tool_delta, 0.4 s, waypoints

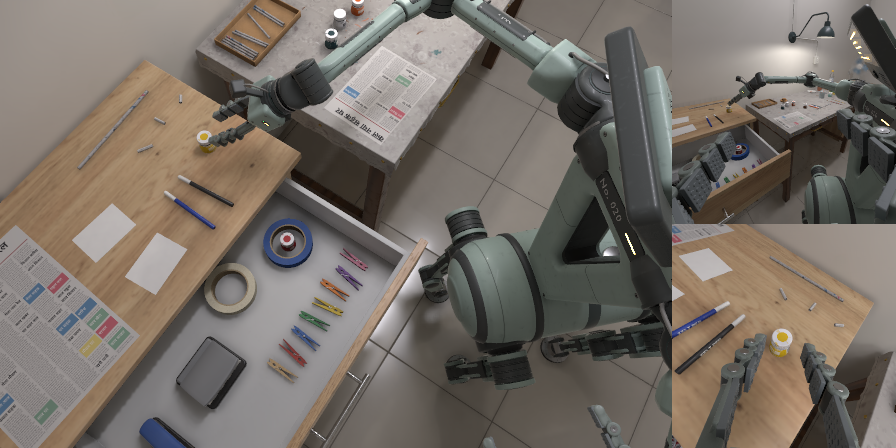R -232 834 535, -78 62 4, 5 0 100, 46. L 240 618 -10, -27 7 96, 93 -25 28, 116. Camera 1065, 0 93 36, 100 0 0

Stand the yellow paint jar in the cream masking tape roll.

R499498548500500500499 L500500500
